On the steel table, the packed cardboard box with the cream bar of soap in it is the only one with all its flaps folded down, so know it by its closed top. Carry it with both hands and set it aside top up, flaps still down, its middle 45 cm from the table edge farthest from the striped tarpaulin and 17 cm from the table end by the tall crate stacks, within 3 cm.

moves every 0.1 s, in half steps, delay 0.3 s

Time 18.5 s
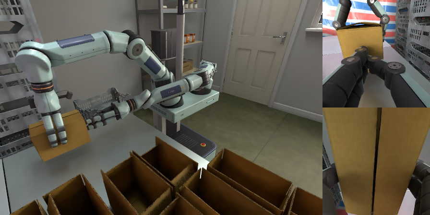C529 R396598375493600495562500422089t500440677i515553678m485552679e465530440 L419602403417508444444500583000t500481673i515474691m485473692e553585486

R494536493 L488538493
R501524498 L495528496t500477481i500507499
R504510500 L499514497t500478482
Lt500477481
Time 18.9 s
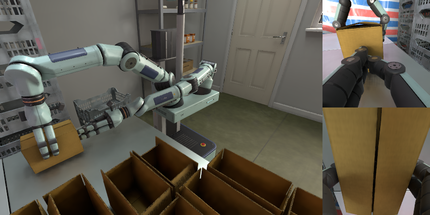C529 R389608371493600495563501423089t500440677i515553678m485552679e459540435 L412611399419509443442500582000t500481673i515474691m485473692e539596492

Lt500478481
Lt500477481i500506499
Lt500478481
Rt500509500i500494499m500493499 Lt500477481
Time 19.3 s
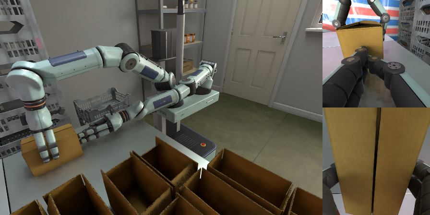C529 R389611370492600494564500423089t500440677i515552678m485552678e459540434 L411615399419508442442500582000t500480673i515474691m485473692e537600493

R503504499t500503500i500498500m500498500 L502502501t500478481
Rt500499500i500501500m500501500 L504500502t500477481
R503502499 L507498503t500478481
Ri500501500m500501500 L512496507t500477481
Rt500499500i500501500m500501500 L517496512t500478482
R502498501t500497500i500504500m500504500 L522496514t500477481
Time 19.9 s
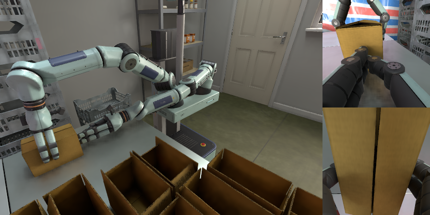C529 R389611370493600494563500423091t500439676i515553678m485553678e459541434 L411615399419509443442500582000t500480673i515474691m485473692e538600493

R502484501t500493500i500509500m500509500 L524494519t500478482
R504462502t500490500i500512500m500512500 L530492521t500478481
R508432508t500490500i500513500m500513500 L534488523
R517408516t500491500i500512500m500512500 L537486525
